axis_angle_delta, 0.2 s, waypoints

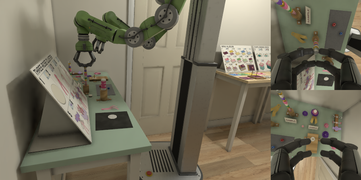R 532 -261 215, 42 -6 -91, 34 -91 22, 22, tips 18 -19 131, 18 19 131, -18 19 131, -18 -19 130. L 548 19 162, 0 1 -100, -97 -23 0, 11, tips 18 13 130, 18 -13 130, -18 -6 130, -18 7 130. Base. Camera 336 1015 378, -8 -94 -33, -100 7 4

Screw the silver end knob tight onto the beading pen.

right thumb: 0.0 0.0 0.0; index: 0.0 0.0 0.0; middle: 0.0 0.0 0.0; ring: 0.0 0.1 0.0
left position: 0.0 0.0 0.0; gripper: 0.0; thumb: 0.0 -0.8 -0.4; index: 0.0 1.1 -0.6; middle: 0.0 0.9 -0.5; ring: 0.0 -0.9 -0.5
